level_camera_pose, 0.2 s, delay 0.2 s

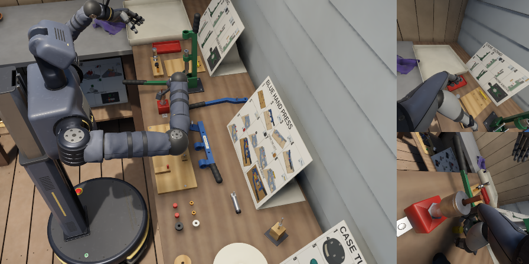R -84 1140 1223, 29 94 19, -54 0 84, 36, tips 15 22 124, 24 72 125, 6 73 125, -10 41 64, -22 40 58. L -266 913 1444, 77 61 -17, -12 -13 -98, 96, tips 15 12 123, 21 -106 124, 4 -106 125, -13 -107 122, -28 -104 102. Base. Camera 1172, 1 75 66, 100 -1 0
R479785556529594519446500584036t500500500i500500500m500500500r500500500l500500500 L434728611577561483488487402096t500500500i500500500m500500500r500500500l500500500 B500500500

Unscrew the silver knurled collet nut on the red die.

R479774556529594519446500584036r500499502l501500501 L433728611
